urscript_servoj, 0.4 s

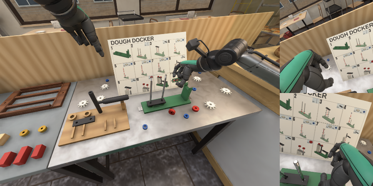R joints 83 47 -60 104 68 -65 52, 607 -86 119, -7 41 -91, 99 13 -2, 30, tips 16 16 107, 16 78 108, 6 43 74, -10 40 66, -21 39 60. L joints 126 60 -79 115 75 -94 87, 548 203 282, 13 -23 -97, -87 -49 0, 17, tips 15 -25 124, 15 -70 126, 6 -43 74, -10 -40 66, -21 -39 59. Torso joints 133. Base. Head 8 28. Camera 211 13 410, 71 12 -69, 13 -99 -4
servoj([1.4557, 0.8263, -1.0407, 1.8065, 1.1824, -1.1272, 0.9124]) # right
rq_move(177) # right
set_thumb([0.016, 0.016, 0.107]) # right
set_index([0.016, 0.078, 0.108]) # right
set_middle([0.006, 0.043, 0.074]) # right
set_ring([-0.010, 0.040, 0.066]) # right
set_little([-0.021, 0.039, 0.060]) # right
servoj([2.2001, 1.0385, -1.3823, 2.0020, 1.3074, -1.6431, 1.5113]) # left
rq_move(210) # left
set_thumb([0.015, -0.025, 0.124]) # left
set_index([0.015, -0.070, 0.126]) # left
set_middle([0.006, -0.043, 0.074]) # left
set_ring([-0.010, -0.040, 0.066]) # left
set_little([-0.021, -0.039, 0.059]) # left
set_torso([0.133])
set_base([0.000, 0.000, 0.0000])
set_head([0.1401, 0.4837])

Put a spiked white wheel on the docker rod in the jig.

servoj([1.4929, 0.8180, -1.0476, 1.6668, 1.0561, -1.1496, 1.0895]) # right
rq_move(176) # right
set_index([0.016, 0.077, 0.108]) # right
set_ring([-0.010, 0.040, 0.065]) # right
servoj([2.1952, 1.0386, -1.3856, 2.0014, 1.3044, -1.6389, 1.5115]) # left
set_thumb([0.015, -0.024, 0.124]) # left
set_index([0.015, -0.069, 0.126]) # left
set_ring([-0.010, -0.040, 0.065]) # left
set_torso([0.135])
